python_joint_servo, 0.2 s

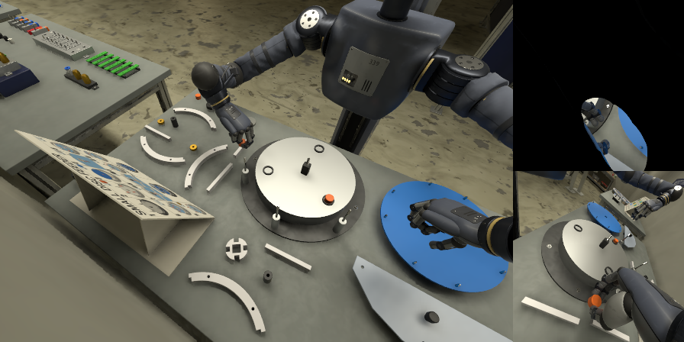R joints 48 38 -30 102 91 -100 -48, 476 -176 97, 0 -1 -100, -11 99 -1, 16, tips 14 33 123, 23 64 125, 6 62 125, -10 43 56, -22 41 51. L joints 86 66 -72 85 125 -108 -91, 449 357 177, 0 0 -100, 51 86 0, 33, tips 14 -23 124, 23 -71 125, 6 -71 125, -10 -40 66, -21 -39 60. Torso joints 603. Base. Camera 837 219 641, -45 -40 -80, -68 73 1
right.servo_j([0.832, 0.672, -0.523, 1.772, 1.590, -1.744, -0.840])
right.gripper.move(0.016)
right.move_thumb(0.014, 0.033, 0.123)
right.move_index(0.023, 0.064, 0.125)
right.move_middle(0.006, 0.062, 0.125)
right.move_ring(-0.010, 0.043, 0.056)
right.move_little(-0.022, 0.041, 0.051)
left.servo_j([1.497, 1.148, -1.253, 1.489, 2.184, -1.885, -1.581])
left.gripper.move(0.033)
left.move_thumb(0.014, -0.023, 0.124)
left.move_index(0.023, -0.071, 0.125)
left.move_middle(0.006, -0.071, 0.125)
left.move_ring(-0.010, -0.040, 0.066)
left.move_little(-0.021, -0.039, 0.060)
torso.move(0.603)
base.move(0.000, 0.000, 0.000)

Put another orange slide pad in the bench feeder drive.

right.servo_j([0.917, 0.562, -0.639, 1.712, 1.596, -1.746, -0.894])
right.gripper.move(0.001)
right.move_thumb(0.015, 0.049, 0.117)
right.move_index(0.022, 0.054, 0.122)
right.move_middle(0.005, 0.053, 0.121)
right.move_little(-0.021, 0.041, 0.051)
left.move_thumb(0.015, -0.023, 0.124)
